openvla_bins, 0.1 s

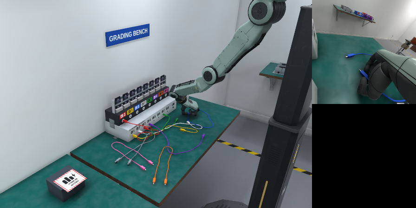R 240 78 1790, -2 77 64, 99 -5 9, 12, tips 22 34 128, 24 79 130, 8 53 89, -13 48 79. Base. Camera 860, 2 -90 -45

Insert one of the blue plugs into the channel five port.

128 128 128 128 128 128 15 128 128 128 128 127 128 128 128 128 128 128 128 128 128 128
